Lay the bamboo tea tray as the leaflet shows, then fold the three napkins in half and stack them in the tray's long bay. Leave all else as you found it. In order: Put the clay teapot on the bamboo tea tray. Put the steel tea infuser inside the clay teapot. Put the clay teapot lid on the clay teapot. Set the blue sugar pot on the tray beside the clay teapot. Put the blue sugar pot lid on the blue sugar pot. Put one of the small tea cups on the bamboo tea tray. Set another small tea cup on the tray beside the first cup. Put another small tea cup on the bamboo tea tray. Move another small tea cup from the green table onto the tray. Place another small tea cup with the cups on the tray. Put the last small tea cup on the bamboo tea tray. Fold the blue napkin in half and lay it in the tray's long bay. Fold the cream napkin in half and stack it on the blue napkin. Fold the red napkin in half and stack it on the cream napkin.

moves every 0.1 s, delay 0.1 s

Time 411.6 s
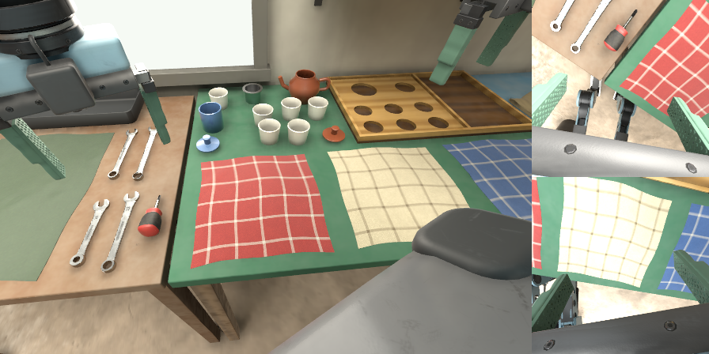C549 R576545341500600500586500551110e627503285 L453554304500600500586500551110e407511245 E470549

hold
E490495
E464484
E431470
E404458
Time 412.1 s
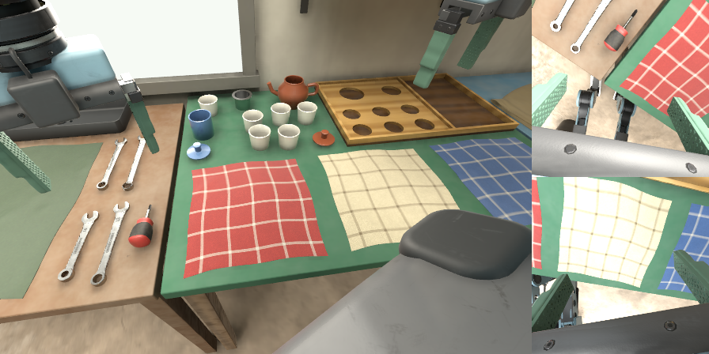C546 R563546349500600500579500561110e620504299 L445555297500600500579500561110e406512233 E463546

E394454
E405459
E436472
hold
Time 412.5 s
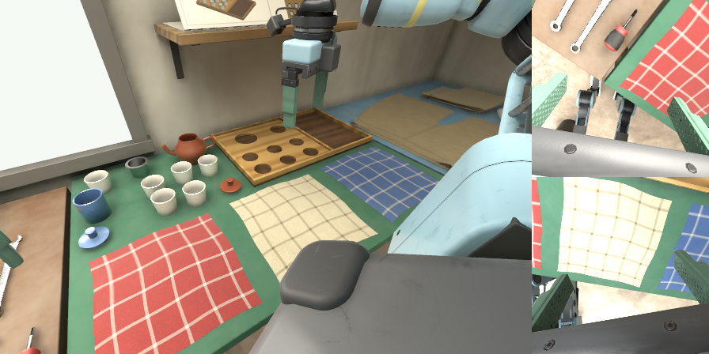C535 R510550362500600500549500587110e582508339 L423558268500600500548500587110e412515193 E440536

hold
hold
hold
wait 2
E500499
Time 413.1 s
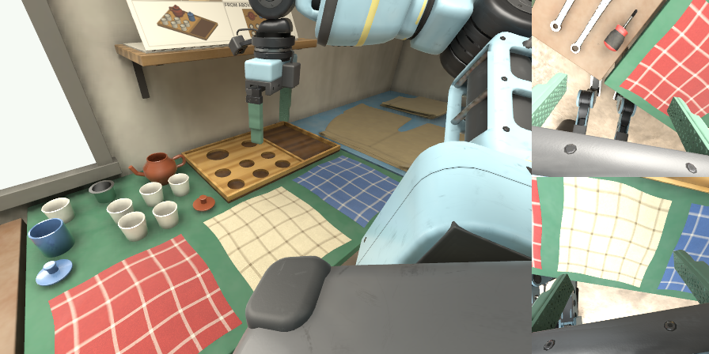C534 R504550362500600500545500589110e577509343 L421559264500600500544500590110e414516189 E437534

E503486
E510460
E517432
E521417
E519424
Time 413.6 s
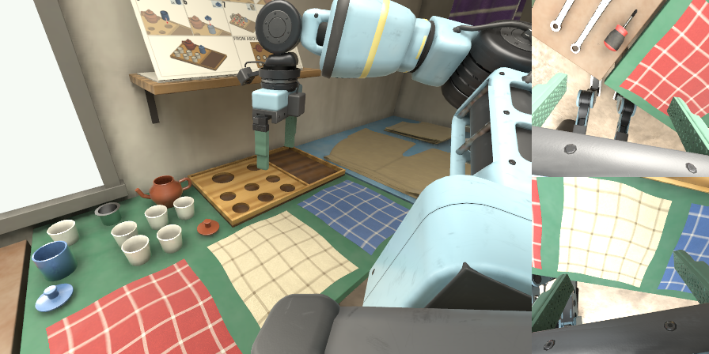C527 R508553361500600500548500588110e581512340 L422562266500600500547500588110e413519191 E439527

E512450
hold
hold
hold
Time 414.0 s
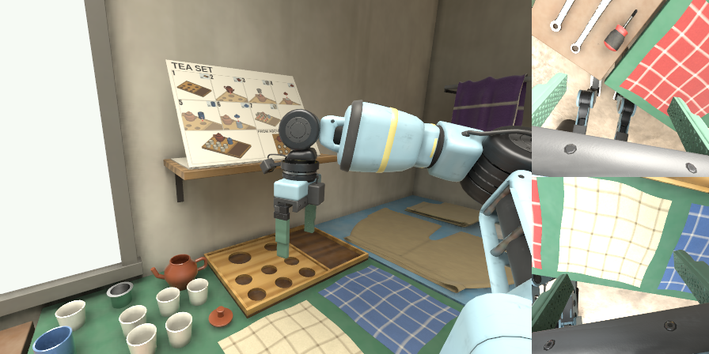C512 R517559361500600500553500585110e588518334 L425568271500600500553500585110e411525197 E443512

hold
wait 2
E502503
E514519
E533547
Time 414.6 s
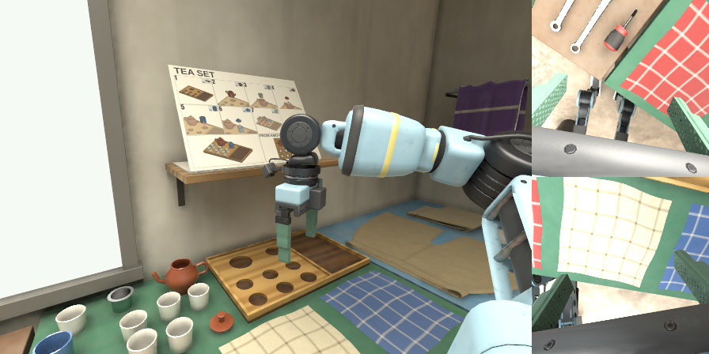C512 R519559360500600500555500584110e590517333 L426568272500600500554500584110e410525198 E443513

E557581
E578612
E593632
E598639
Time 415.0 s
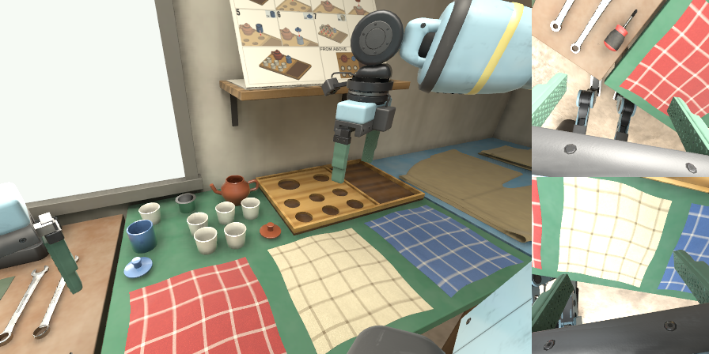C536 R556549351500600500576500565110e616508304 L441558293500600500576500565110e406515226 E460536

E592631
E577610
E554578
hold
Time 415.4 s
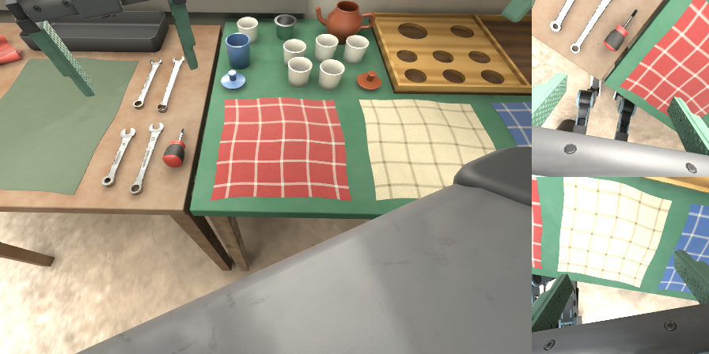C563 R593540332500600500593500537110e634499269 L466549314500600500593500537110e410506262 E479563

hold
hold
hold
hold
hold
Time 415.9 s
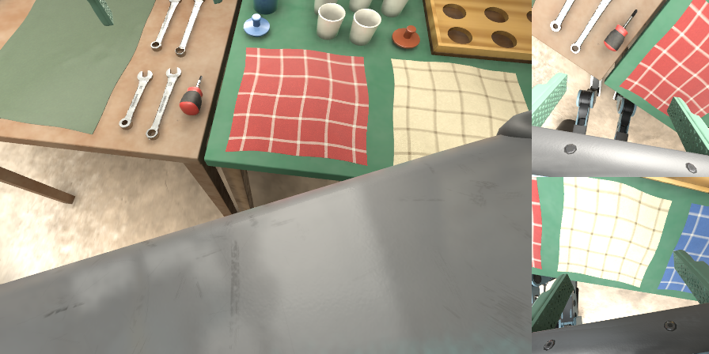C569 R599539327500600500595500530110e637497261 L471547318500600500595500531110e413504270 E483569

hold
L498500498500502500500
L495500495500505500500
L490501491500510500500
L486501488500514500500
L483501486500516500500
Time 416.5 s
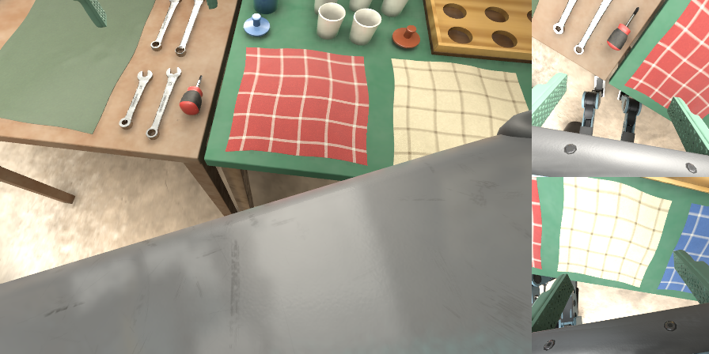C569 R599539327500600500595500530110e637497261 L468548315500600500598500520110e408505268 E483569

L482501485500516500500
L483501485500516500500
L483500485500517500500
L482501485499517500500e482503488
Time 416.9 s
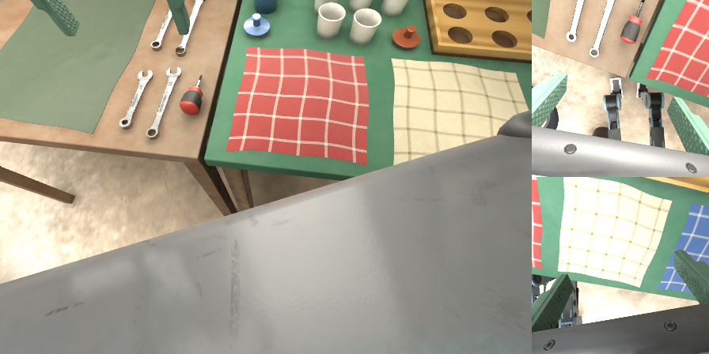C569 R599539327500600500595500530110e637497261 L461548309500600501600500496110e399508264 E483569

L483501485499517500500
L483501485500517500500
L483501485500517500500
L482501485500516500500
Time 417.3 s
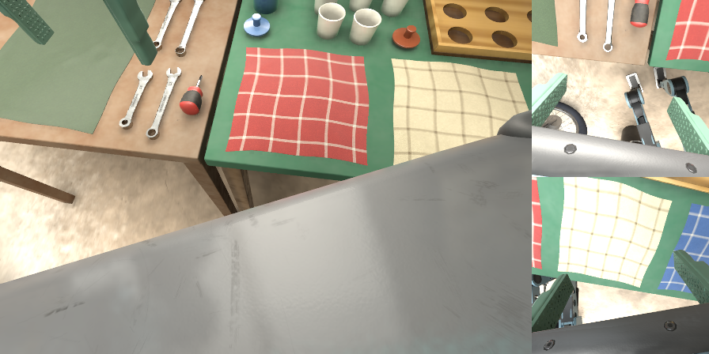C569 R599539327500600500595500530110e637497261 L454548303500600500596500474110e393509260 E483569

L482501485500516501500
L483501485500517501500
L484501485499517500500
L483500485499517500500e485504484
